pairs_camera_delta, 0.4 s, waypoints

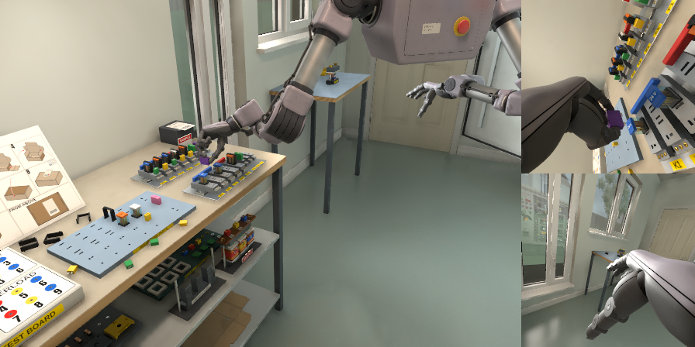R 609 -271 1528, -46 59 67, -6 -77 64, 96, tips 15 -12 123, 26 105 124, 5 106 125, -16 106 122, -40 102 103. L -192 -55 1340, -34 92 -19, 91 27 -33, 18, tips 17 -23 123, 22 -66 127, 5 -45 113, -11 -40 66, -27 -38 59. Base. Camera 655, -3 -90 -44

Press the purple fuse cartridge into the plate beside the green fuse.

R: position x=+0 y=+1 z=+0 rotation rx=+0.1 ry=+0.1 rz=+0.0 index index_x=+0 index_y=+0 index_z=+0 ring ring_x=+0 ring_y=+0 ring_z=+0 | L: position x=-68 y=+86 z=-99 rotation rx=-3.8 ry=+3.3 rz=+4.6 grip=-15 thumb thumb_x=+1 thumb_y=-15 thumb_z=-4 index index_x=-1 index_y=+13 index_z=-3 middle middle_x=+0 middle_y=-2 middle_z=+2 ring ring_x=+0 ring_y=+0 ring_z=+0 little little_x=+0 little_y=+0 little_z=+0 | base forward=+0 left=+0 turn_left=+0.0
